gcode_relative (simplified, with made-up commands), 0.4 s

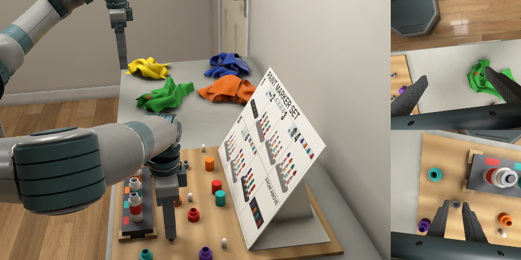R 530 -220 51, 0 0 -100, 2 100 0, 28. L 456 396 244, 0 0 -100, 0 100 0, 128. Camera 496 -974 746, 12 86 -50, 99 -16 -4

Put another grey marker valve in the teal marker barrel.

T1 G91 G1 X0.2 Y-0.1 Z-2.8
